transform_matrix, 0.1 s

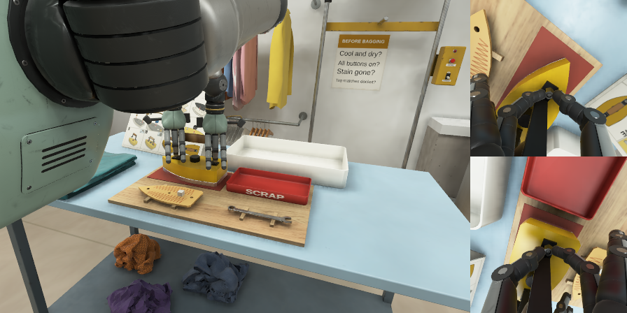R 619 -91 97, -1 -1 -100, -91 -41 1, 9, tips 0 -15 144, 23 91 138, 0 12 146, -23 91 138. L 621 54 96, 0 -1 -100, 87 49 0, 9, tips 0 15 144, 23 -91 138, 0 -12 146, -23 -91 139. Base. Camera -168 -405 417, 89 28 -35, 31 -95 3
right matrix: 0.408 -0.913 -0.008 0.619 -0.913 -0.408 -0.006 -0.091 0.002 0.010 -1.000 0.097; gripper: 0.009; thumb: 0.000 -0.015 0.144; index: 0.023 0.091 0.138; middle: 0.000 0.012 0.146; ring: -0.023 0.091 0.138
left matrix: -0.490 0.872 0.004 0.621 0.872 0.490 -0.013 0.054 -0.014 -0.003 -1.000 0.096; gripper: 0.009; thumb: 0.000 0.015 0.144; index: 0.023 -0.091 0.138; middle: 0.000 -0.012 0.146; ring: -0.023 -0.091 0.139
base: 0.000 0.000 0.000

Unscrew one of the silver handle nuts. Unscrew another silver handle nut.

right matrix: 0.444 -0.896 -0.011 0.619 -0.896 -0.444 -0.004 -0.091 -0.001 0.011 -1.000 0.098; gripper: 0.000; thumb: 0.000 -0.006 0.142; index: 0.023 0.088 0.140; middle: 0.000 -0.001 0.141; ring: -0.023 0.087 0.141
left matrix: -0.523 0.852 0.007 0.621 0.852 0.523 -0.007 0.055 -0.010 0.003 -1.000 0.096; gripper: 0.000; thumb: 0.000 0.007 0.141; index: 0.023 -0.088 0.141; middle: 0.000 0.001 0.141; ring: -0.023 -0.089 0.140
